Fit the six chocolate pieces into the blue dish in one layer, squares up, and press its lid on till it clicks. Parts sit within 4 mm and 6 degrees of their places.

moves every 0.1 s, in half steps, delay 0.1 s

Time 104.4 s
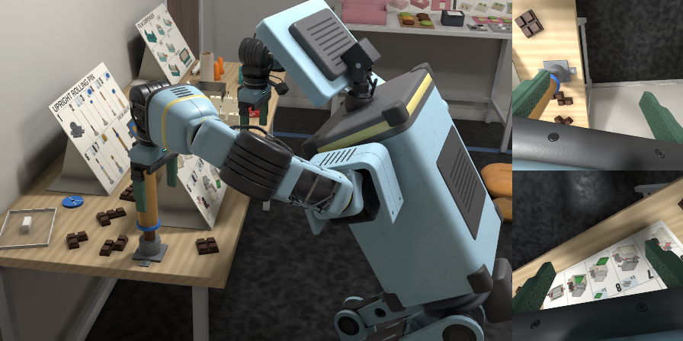C528 R503669632499600500462500407110e544626696 L454666535500600500463500407110e507616479

hold
R500496500e496506501 L500496500
R500484500e488514501 L500482500e505478503
R500468500e485512499 L500468500e509460504
R502456500e486500495 L502456500500500502500e509450504
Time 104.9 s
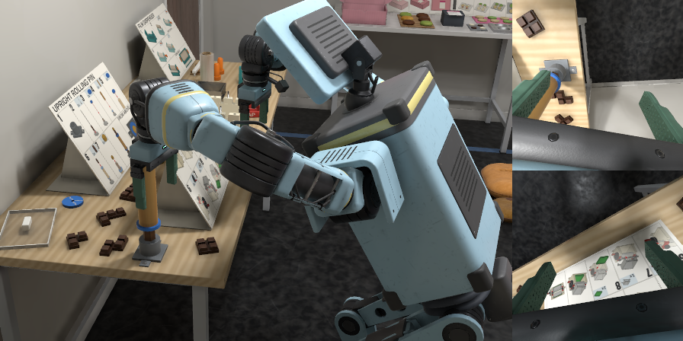C528 R503665632499600500463500407110e542628696 L454662535500600500463500407110e508612479

R502448500500500502500e490490492 L502446500e510446506
R500450500e492482492 L500448500e508448506
R500454500e496476493 L500454500e505452505
R500456500e498474492 L500456500e505452505
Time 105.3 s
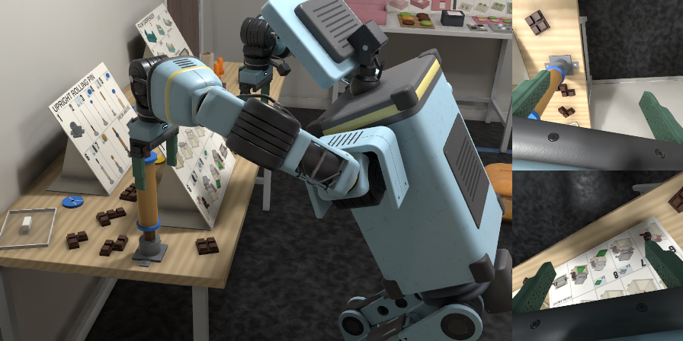C528 R503655631498600500462499407110e541626695 L454652535499600500463500407110e510603480

R500458500e498474492 L500458500e505454505
R500460500e498474492 L500460500e505456505
R500464500e501474494 L500464500e505458503
R500464500e501474494 L500464500e503456503
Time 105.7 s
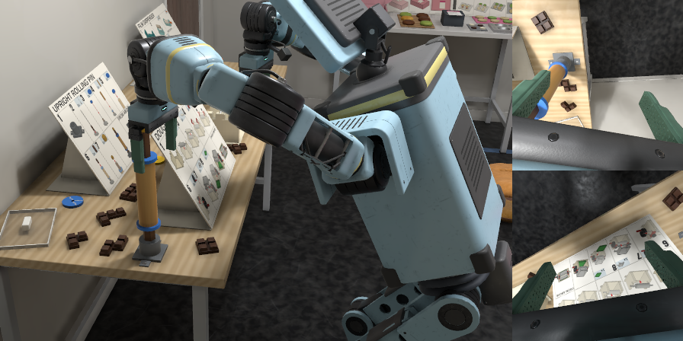C528 R503645631498600500462499407110e540620693 L454643535499600500463500407110e511593481

R500468500e501478494 L500466500e503454503
R498478500e501482494 L498478500e501458504
R499494502500500498500e499498496 L498494500500500498500e497476505
Re498508499 L498502500
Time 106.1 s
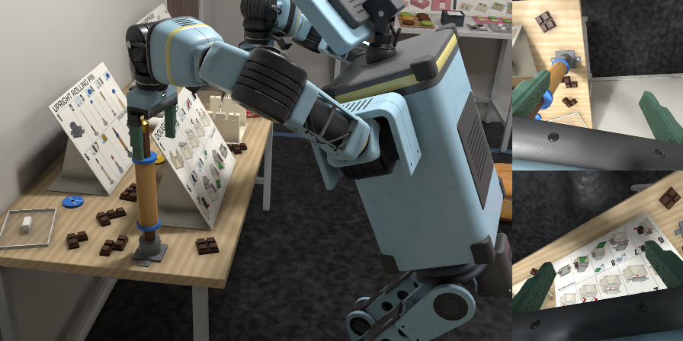C528 R503639631498600500463500407110e541615692 L454637535499600500463500407110e512583482

hold
hold
L502496500
R500500498500500500478
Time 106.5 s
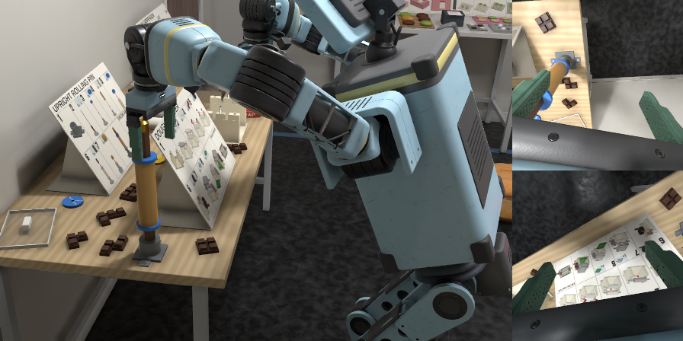C528 R503640632499600500462500407110e540616692 L454637535500600500463500407110e511583482

R498514492502508501500e502494501
R497534488503516505500e505488503
R495554503504526509500e519480520
R491568531507536511500e531476534
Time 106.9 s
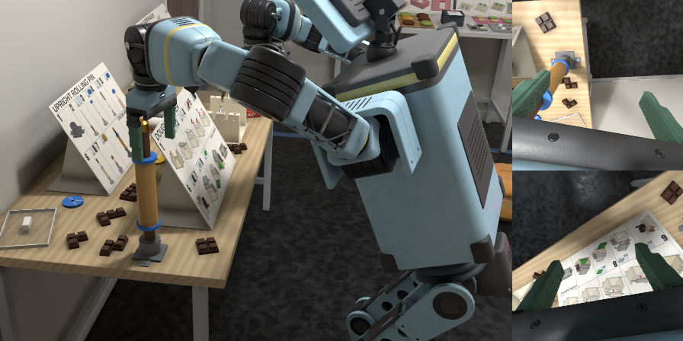C528 R502645630496600502455500411088e541615692 L454637535500600500463500407110e511582482

R489570566509544512500e540490548
R489566593511550514500e544510555
R491558607513552513500e543516551
R494556611515550511500
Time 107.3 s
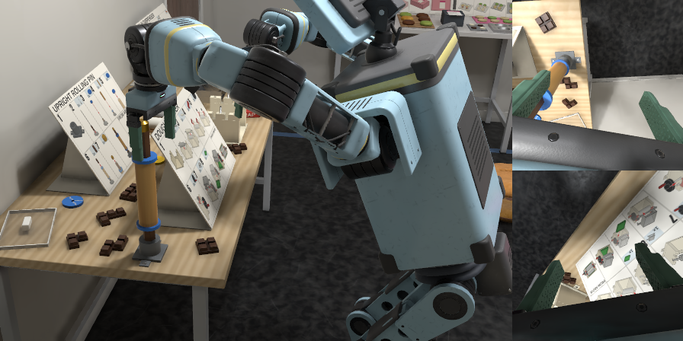C528 R500660646489599512427500431088e549613701 L454637535500600500463500407110e511583482

R494554612515550511500
R494552612516550508500
R494552612512536505500
R494552611507520502500
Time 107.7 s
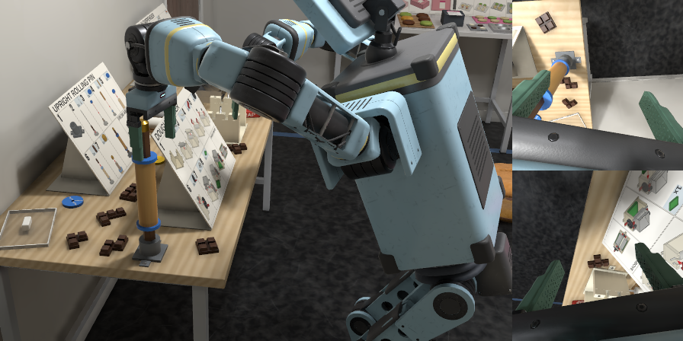C528 R499672671490596527407501463088e557619710 L454637535500600500463500407110e511583482

R492550611
R492546611
R492542611
R490540611
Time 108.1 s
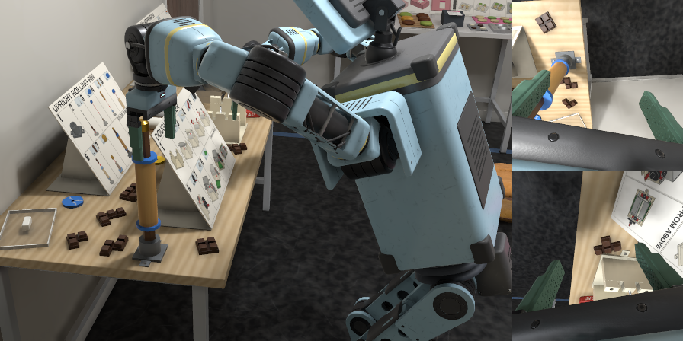C528 R497683696491595529405501468088e567625718 L454637535500600500463500407110e511583482

R482548605
R474560597
R466568572
R462572546500500502500
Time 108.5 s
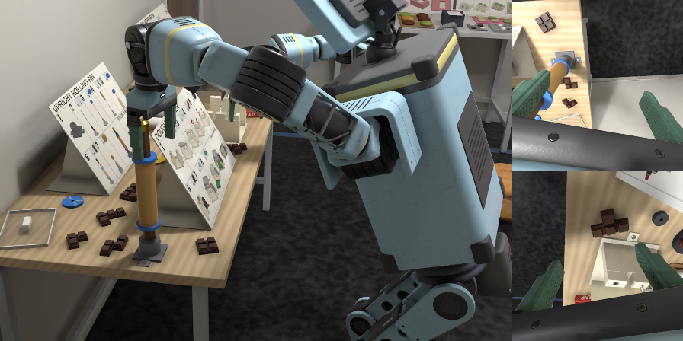C528 R493695718491595529405501468088e572631721 L454637535500600500463500407110e511583482

R462562523
R469550509
R478532501
R485520499
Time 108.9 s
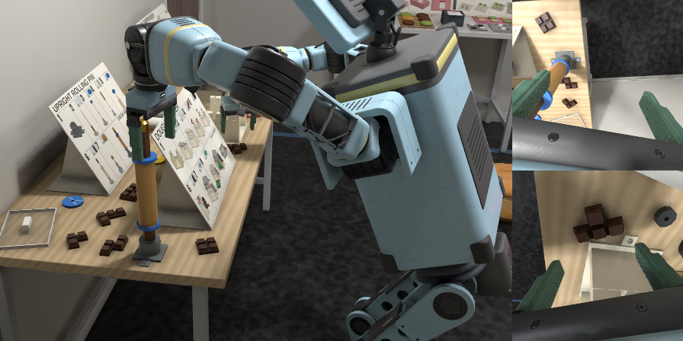C528 R485708723491595529405501468088e565639717 L454637535500600500463500407110e511583482

R493510498
R498504499
hold
hold
R500510500
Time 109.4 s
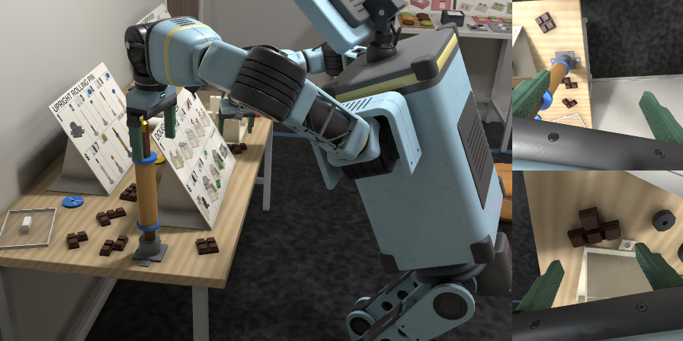C528 R484709723490595529405500468088e564639716 L454637535500600500463500407110e511583482

R502520501
R502530501
R502534501
R502538500
